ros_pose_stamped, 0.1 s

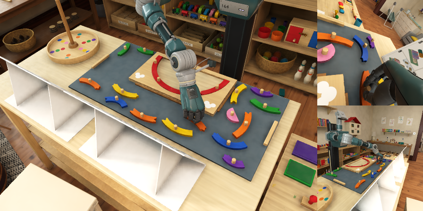R 616 117 36, 0 0 -100, 65 76 0, 6, tips 15 34 124, 23 56 126, 7 55 125, -10 40 64, -21 39 58. Base. Camera 1186 395 780, -54 -42 -73, -57 82 -6
pose: {position: {x: 0.6164, y: 0.1173, z: 0.0358}, orientation: {x: -0.345, y: -0.939, z: 0.000, w: 0.001}}
gripper: {position: 0.0065}
thumb: {thumb_x: 0.0146, thumb_y: 0.0341, thumb_z: 0.1242}
index: {index_x: 0.0235, index_y: 0.0560, index_z: 0.1256}
middle: {middle_x: 0.0066, middle_y: 0.0553, middle_z: 0.1250}
ring: {ring_x: -0.0099, ring_y: 0.0402, ring_z: 0.0641}
little: {little_x: -0.0214, little_y: 0.0394, little_z: 0.0578}
base: {forward: 0.0000, left: 0.0000, turn_left: 0.000}

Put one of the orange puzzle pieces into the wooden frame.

pose: {position: {x: 0.6166, y: 0.1169, z: 0.0383}, orientation: {x: -0.345, y: -0.939, z: 0.001, w: 0.001}}
gripper: {position: 0.0000}
thumb: {thumb_x: 0.0148, thumb_y: 0.0377, thumb_z: 0.1234}
index: {index_x: 0.0231, index_y: 0.0545, index_z: 0.1250}
middle: {middle_x: 0.0065, middle_y: 0.0547, middle_z: 0.1247}
ring: {ring_x: -0.0099, ring_y: 0.0402, ring_z: 0.0624}
little: {little_x: -0.0212, little_y: 0.0393, little_z: 0.0572}
